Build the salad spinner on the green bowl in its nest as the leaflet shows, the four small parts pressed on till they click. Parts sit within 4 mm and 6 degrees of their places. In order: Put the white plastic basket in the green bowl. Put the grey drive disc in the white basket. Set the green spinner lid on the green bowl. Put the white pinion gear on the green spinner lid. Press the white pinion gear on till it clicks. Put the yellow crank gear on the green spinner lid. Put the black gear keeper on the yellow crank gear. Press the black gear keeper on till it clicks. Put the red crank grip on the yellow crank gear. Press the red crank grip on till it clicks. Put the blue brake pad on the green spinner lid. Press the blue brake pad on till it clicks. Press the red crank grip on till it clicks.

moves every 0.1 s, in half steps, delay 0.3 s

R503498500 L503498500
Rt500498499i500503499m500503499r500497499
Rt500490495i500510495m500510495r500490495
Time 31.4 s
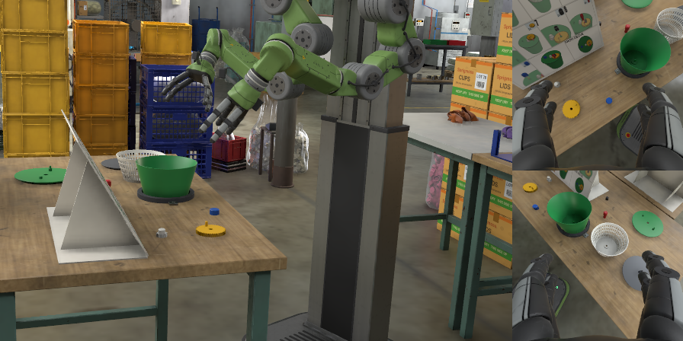C514 R449586831465573441409488539126t518426647i518574647m482574647r482426647e527569825 L479586707443581511523504597126t518574647i518426647m482426647r482574647e575555745

R501500501t500481488i500520489m500520489r500480489
Rt500476483i500524484m500524484r500476484
Rt500482485i500520486m500520486r500480486
L501500501
hold
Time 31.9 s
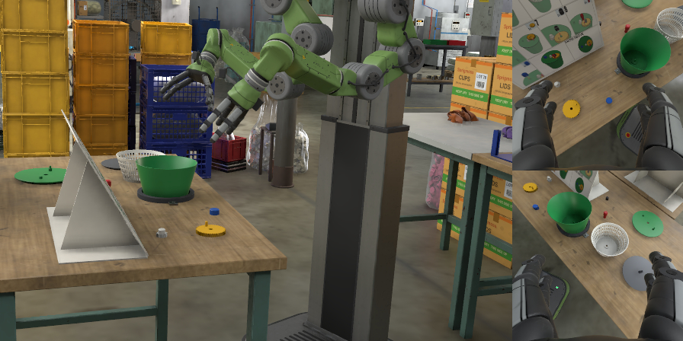C514 R449586831465573441409488539126t518409636i518590638m482590638r482410638e527569825 L479586707443581511523504597126t518574647i518426647m482426647r482574647e575555745

hold
R500498500501498501500
R493498501507490507500t500505504i500495503m500495503r500505503
R483498502514480515500
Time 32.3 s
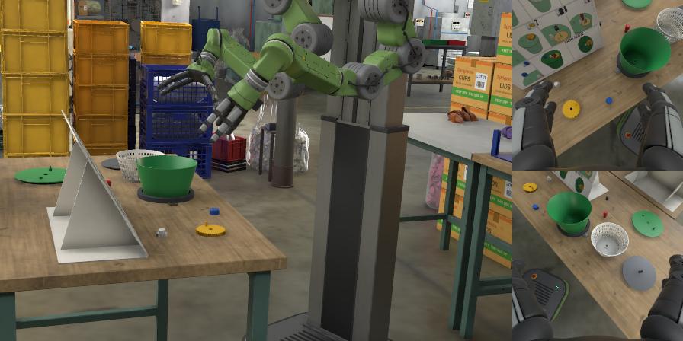C514 R449586831465573441409488539126t518399627i518602629m482602629r482398629e527569825 L479586707442581511523504597126t518574647i518426647m482426647r482574647e575555745

R473498503520468522500t500505504i500495503m500495503r500505503
R467500506524460527500i500497502m500497502r500503502
R467498506526456528500t500510506i500484509m500484509r500516509
R469498504529454528500t500502501i500497502m500497502r500503502
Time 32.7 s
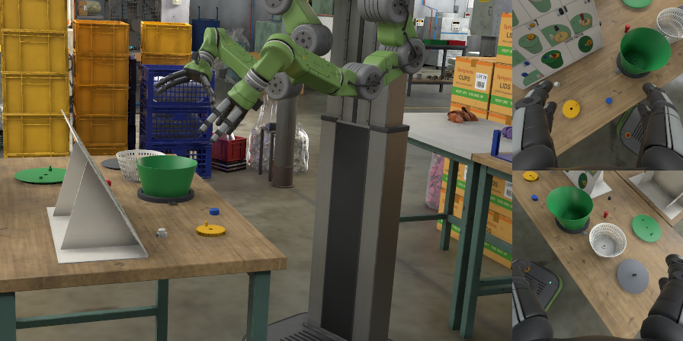C514 R445586832467575443406476523126t518404631i518597632m482597632r482403632e524569828 L479586707442581511523504597126t518574647i518426647m482426647r482574647e575555745

R470498503529452528500t500509506i500486508m500486508r500514508
R470498503527452529500t500496498i500506496m500506496r500494496 L503498500
R473500500526452528500
R476502500526450525500
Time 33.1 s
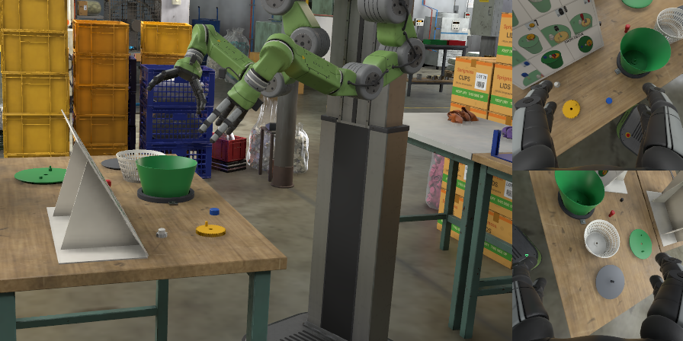C514 R437586833470580448412456483126t518409634i518589637m482589637r482411637e518568832 L479586707443581511523504597126t518574647i518426647m482426647r482574647e575555745

R477502499526450525500
R476504498526450525500
R478506493524450524500
R480508493524448524500
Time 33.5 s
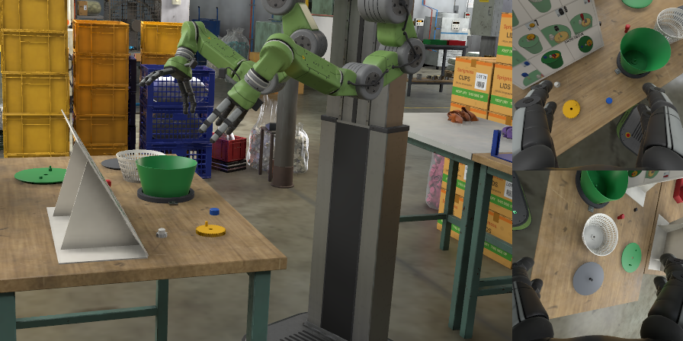C514 R431587833473584453436447444126t518406633i518593634m482593634r482407634e513566834 L479586707443581511523504597126t518574647i518426647m482426647r482574647e575555745

R485512492523448522500
R486512488523446522500
R488514487523446519500
R489514488523446519500
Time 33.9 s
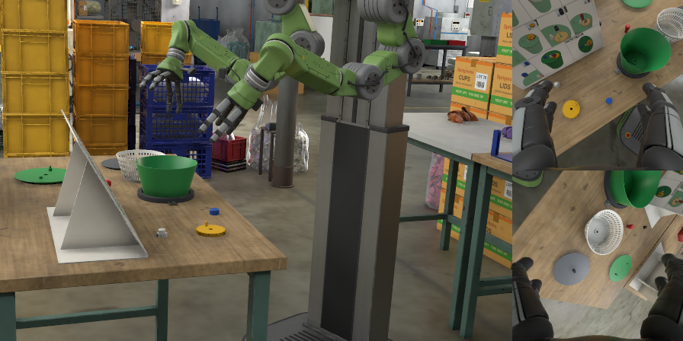C514 R426590831476587458473452416126t518406633i518594634m482594634r482406634e509564834 L479586707443581511523504597126t518574647i518426647m482426647r482574647e575555745

R489514488520446519500e493488495 Le500502500
R491514487520446519500
R491514487521446516500
R489514488519444515500
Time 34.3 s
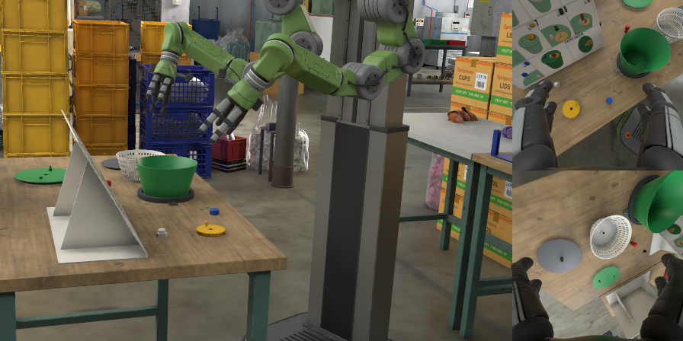C514 R423593828479591464517467407126t518406633i518594634m482594634r482406634e507562833 L479586707443581511523504597126t518574647i518426647m482426647r482574647e575555745

R489512488519444515500
R489514488519444515500
R491514487518444514500
R492514486518442514500
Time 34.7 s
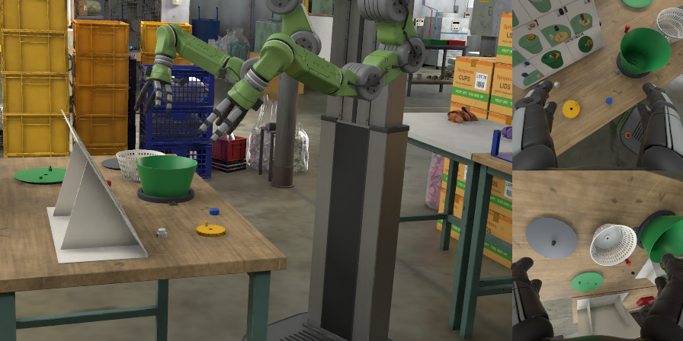C514 R421597826483594469558484420126t518406633i518594634m482594634r482406634e504561833 L479586707442581511523504597126t518574647i518426647m482426647r482574647e575555745

R492514483518442511500
R492514483518442511500
R495514483515442511500
R498514483517442509500
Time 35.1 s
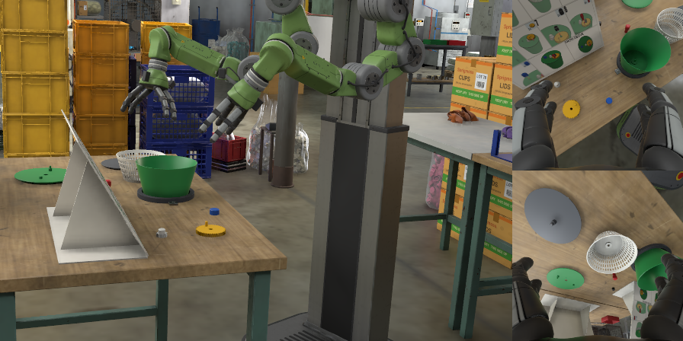C514 R418601823486596476587500451126t518406633i518594634m482594634r482406634e501560831 L479586707443581511523504597126t518574647i518426647m482426647r482574647e575555745

R498512480515442508500
R499512479514440506500
R501514477514440506500
R501514477514440506500
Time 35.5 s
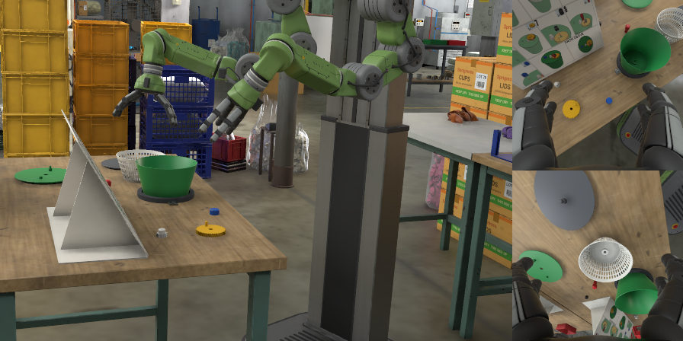C514 R417604819490598482599510494126t518406633i518594634m482594634r482406634e499558830 L479586707443581511523504597126t518574647i518426647m482426647r482574647e575555745

R501512477513440505500
R502514476511440503500
R503516473511440500500
R503516473511440500500
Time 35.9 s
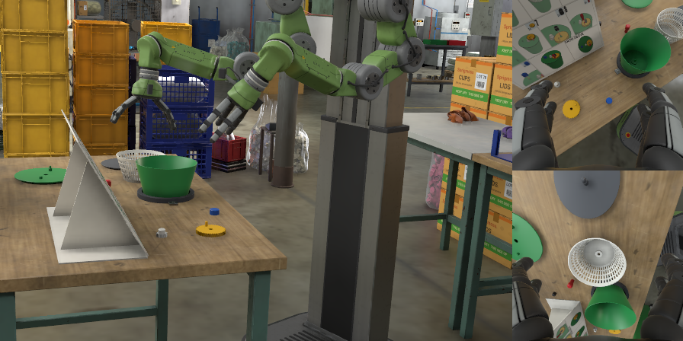C514 R416607814493599488591511541126t518406633i518594634m482594634r482406634e497557827 L479586707443581511523504597126t518574647i518426647m482426647r482574647e575555745

R503514473510440502500
R504516472510442499500
R504516472509446498500
R504514475507454499500
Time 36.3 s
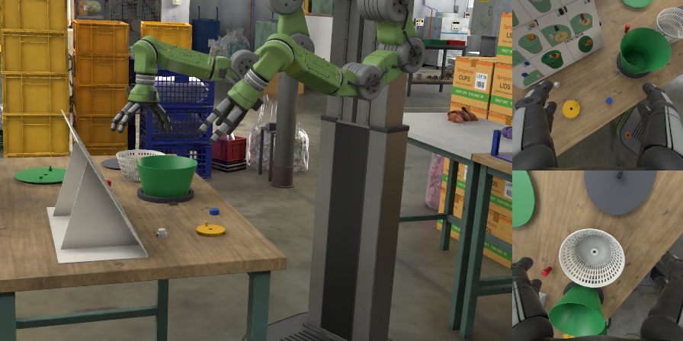C514 R417611808497600494563507578126t518406633i518594634m482594634r482406634e495556825 L479586707443581511523504597126t518574647i518426647m482426647r482574647e575555745

R502510479504464499500
R502508485503474500500
R502504493500486500500
R503498497500496500500
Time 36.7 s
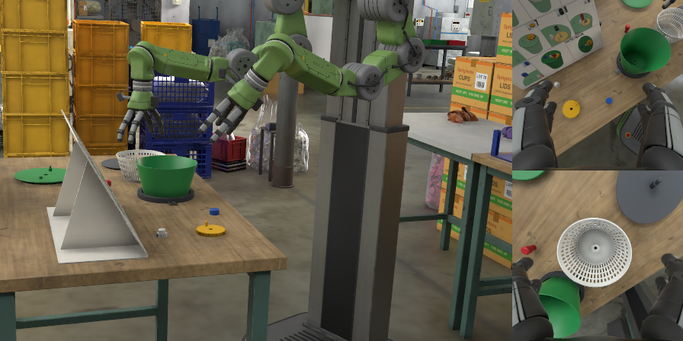C514 R417615803500600499532501595126t518406633i518594634m482594634r482406634e492555822 L479586707443581511523504597126t518574647i518426647m482426647r482574647e575555745

R503498500
hold
hold
hold
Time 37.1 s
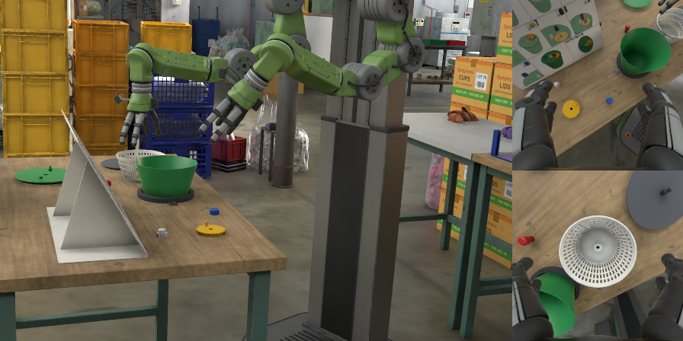C514 R417615802500600500526500597126t518406633i518594634m482594634r482406634e492555821 L479586707442581511523504597126t518574647i518426647m482426647r482574647e575555745

R503496500
R504496502
hold
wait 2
R500514500t500505504i500495503m500495503r500505503
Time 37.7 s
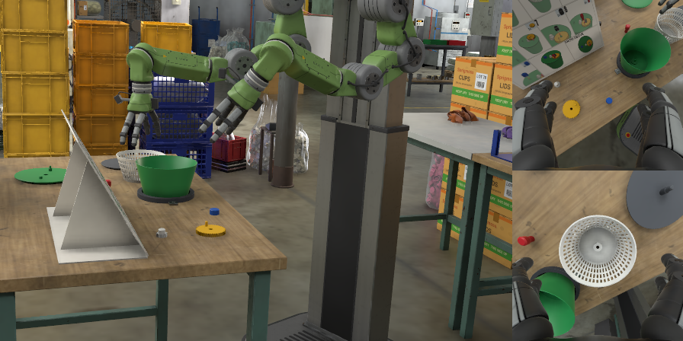C514 R417615802500600500526500597126t518406633i518594634m482594634r482406634e492555821 L479586707443581511523504597126t518574647i518426647m482426647r482574647e575555745

R500530500
R503538500t500502501i500499500m500499500r500501500
R503540500t500506504i500489506m500489506r500511506
R503534500t500501501i500499501m500499501r500501501
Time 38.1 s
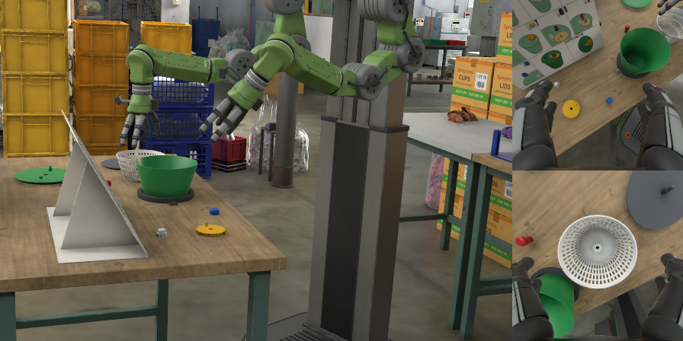C514 R417618802500600500526500597126t518409635i518591636m482591636r482409636e492556821 L479586707442581511523504597126t518574647i518426647m482426647r482574647e575555745

R501524501t500506503i500490505m500490505r500510505
R501512501t500498499i500504498m500504498r500496498
hold
Rt500497499
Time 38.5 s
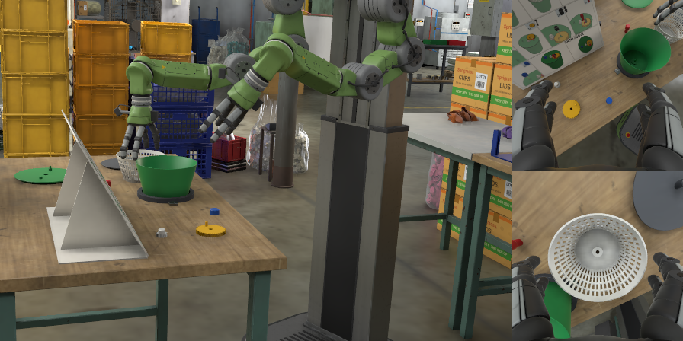C514 R417626802500600500526500597126t518413638i518586639m482586639r482414639e491559821 L479586707443581511523504597126t518574647i518426647m482426647r482574647e575555745

hold
Rt500503502i500498502m500498502r500502502
Rt500508506i500492506m500492506r500508506
Rt500512508i500488508m500488508r500512508
Rt500511507i500487508m500487508r500513508
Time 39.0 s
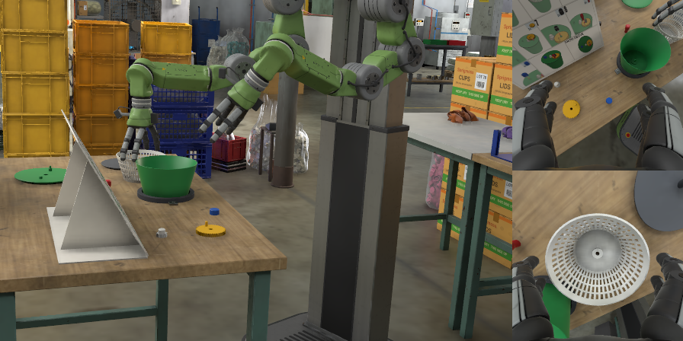C514 R417627802500600500526500597126t518412637i518589637m482589637r482411637e492559821 L479586707443581511523504597126t518574647i518426647m482426647r482574647e575555745

Rt500508503i500493503m500493503r500507503
Ri500488504m500487505r500512504
Rt500515504i500474507m500472508r500526507
Rt500523506i500462508m500460509r500537508
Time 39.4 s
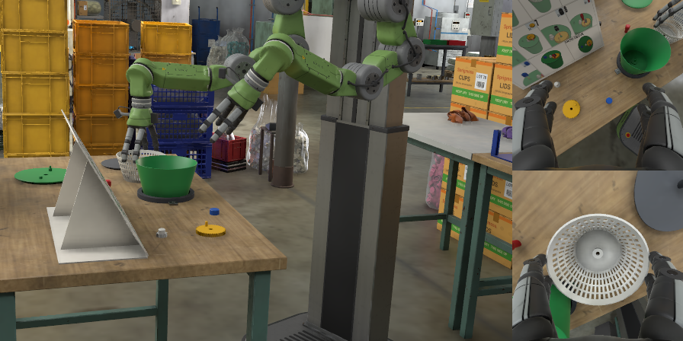C514 R417626802500600500526500597126t519420644i518580644m482581643r482420644e492559821 L479586707442581511523504597126t518574647i518426647m482426647r482574647e575555745

hold
R503496500m500462508
R503490500
R503468497500498500500
R504440496500494500500
R507412490500488500500
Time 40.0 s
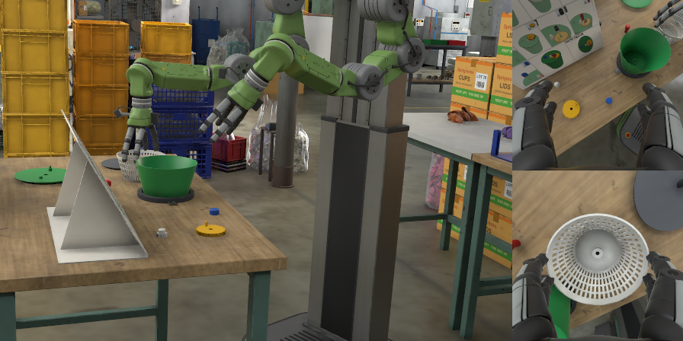C514 R417626802500600500526500597126t519422643i518578644m482579644r482422644e492559821 L479586707443581511523504597126t518574647i518426647m482426647r482574647e575555745

R514394479500482500500
R523390463500478500500
R534404445501476499500e502468482
R544440421500474497500e507488475
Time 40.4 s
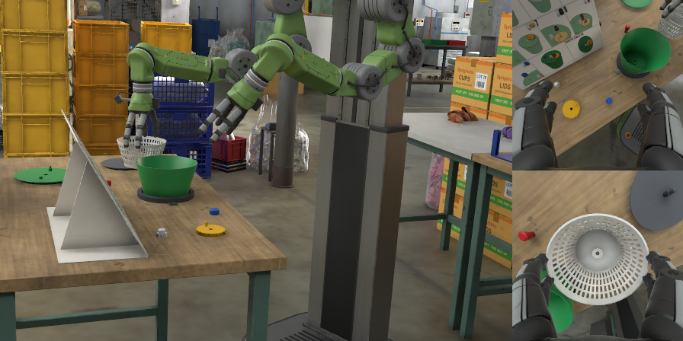C514 R418609799499600500518500598126t519422643i518578644m482579644r482422644e493552821 L479586707443581511523504597126t518574647i518426647m482426647r482574647e575555745

R554474402500472497500e511502471
R561492395500474497500e513504469
R561498395499476499500e511504468 Le500494500
R556502405499478499500
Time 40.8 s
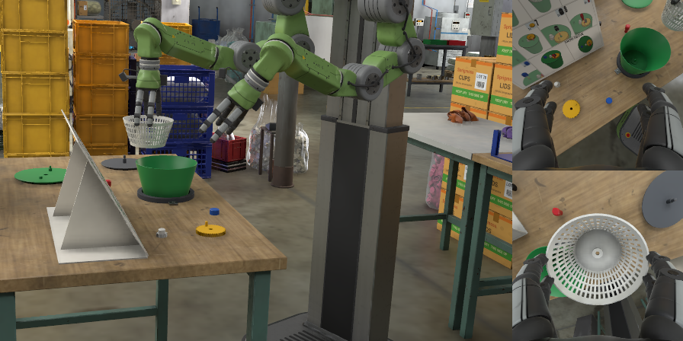C514 R427595783500600500498500600126t519422643i518578644m482579644r482422644e495549816 L479586707442581511523504597126t518574647i518426647m482426647r482574647e574556745

R549506420499482499500t499523507m501463508
R538512441499488499500
R526514460
R514510479499496501500
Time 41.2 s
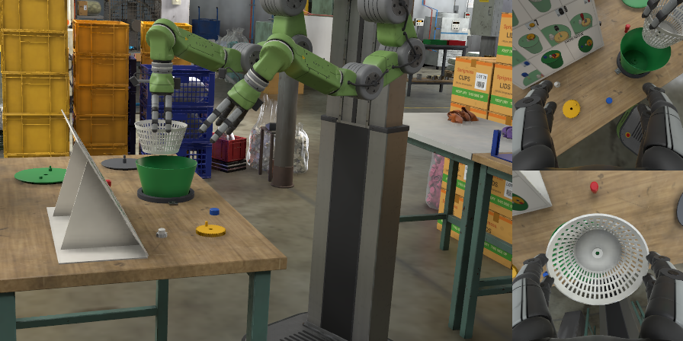C514 R439596763500600501482499598126t519422643i518578644m482579644r482422644e498550810 L479586707443581511523504597126t518574647i518426647m482426647r482574647e575555746

R506502495499498501500
hold
hold
hold
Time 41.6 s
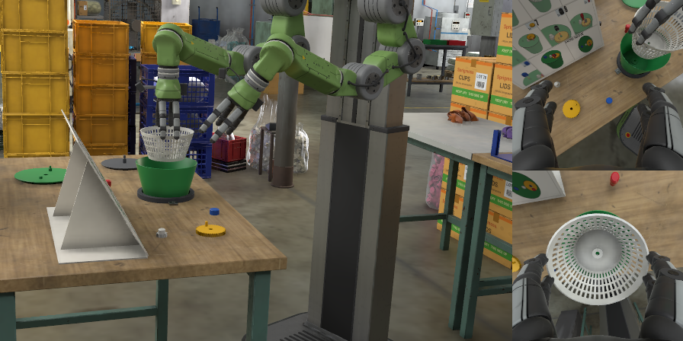C514 R442598757500600501479499598126t519421644i518578644m482579644r482422644e498551808 L479586707443581511523504597126t518574647i518426647m482426647r482574647e575555746

hold
R500512500
R501524501
R501530501t498524506i501465508m501464508r501536508
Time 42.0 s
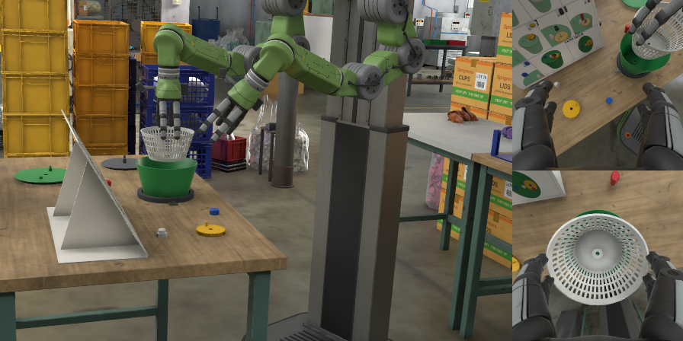C514 R442598757500600500479500598126t519421644i518578644m482579644r482422644e498551808 L479586707442581511523504597126t518574647i518426647m482426647r482574647e575555745

R503532503
R503528503
R501526501
R501538501499498501500
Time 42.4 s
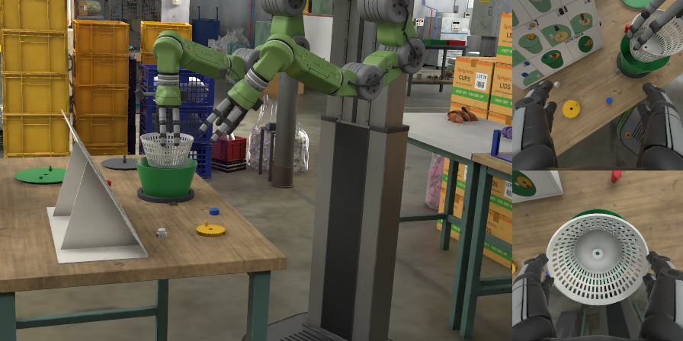C514 R442605757500600500479500598126t519422644i518578644m482579644r482422644e499554808 L479586707442581511523504597126t518574647i518426647m482426647r482574647e575555745

R501548501
R501542501
R501528501
R503516503
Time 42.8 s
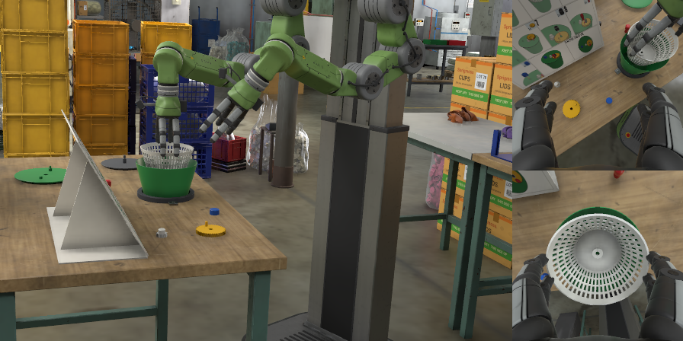C514 R442613757500600500478500598126t519422644i518578644m482579644r482422644e499558809 L479586707442581511523504597126t518574647i518426647m482426647r482574647e575555745

R501506501
hold
hold
Rt499518505i501474507m501473507r501527507
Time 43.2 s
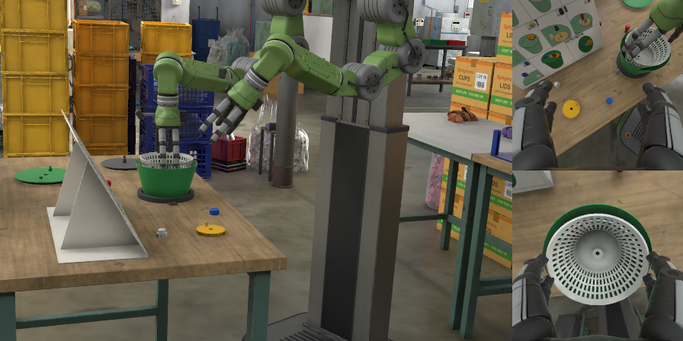C514 R442618757500600500478500598126t519422644i518578644m482579644r482422644e499560809 L479586707442581511523504597126t518574647i518426647m482426647r482574647e575555745

Rt500506502i500491503m500491503r500509503
Rt500499500i500501500m500501500r500499500
Rt500499499i500501499m500501499r500499499
Rt500498499i500502499m500502499r500498499
Rt500498498i500502498m500502498r500498498
Rt500493495i500506496m500505496r500494496
Rt500493495i500508495m500507495r500493495
Rt500495497i500505497m500505497r500495497
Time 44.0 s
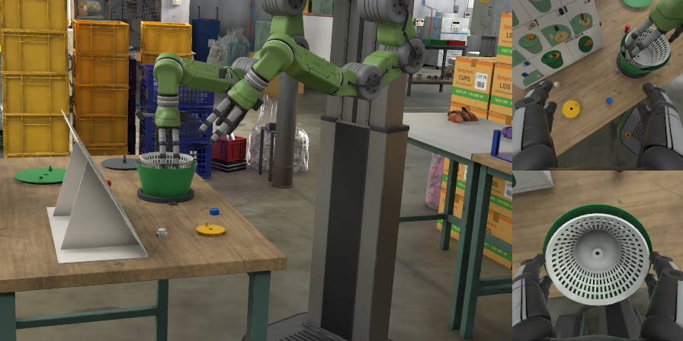C514 R442618757500600500478500598126t519419642i518581642m482582642r482419642e499560809 L479586707442581511523504597126t518574647i518426647m482426647r482574647e575555745

hold
Ri500501500
R501490501
R501480501
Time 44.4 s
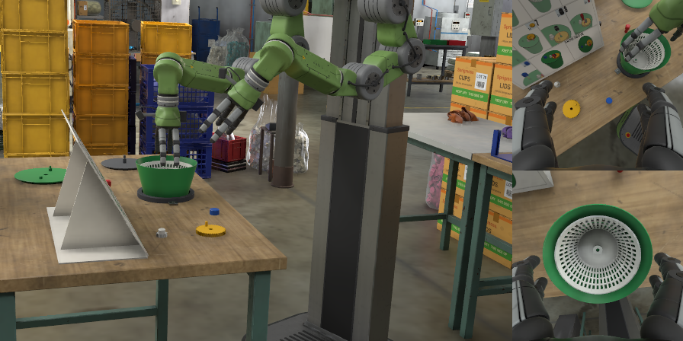C514 R442618757500600500478500598126t519412637i518587638m482588638r482413638e499560809 L479586707442581511523504597126t518574647i518426647m482426647r482574647e575555745

R504474502
R503474500
R501482501
hold
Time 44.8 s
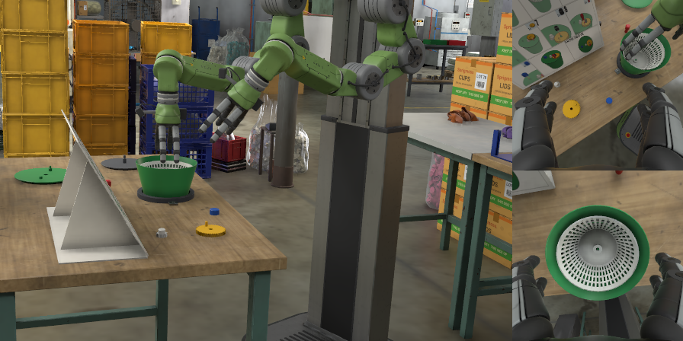C514 R442614757499600500478500598126t519412638i518588638m482588638r482413638e500559809 L479586707442581511523504597126t518574647i518426647m482426647r482574647e575555745

hold
hold
hold
Rt500502502i500498501m500498501r500502501
Rt500506505i500493504m500494504r500506504
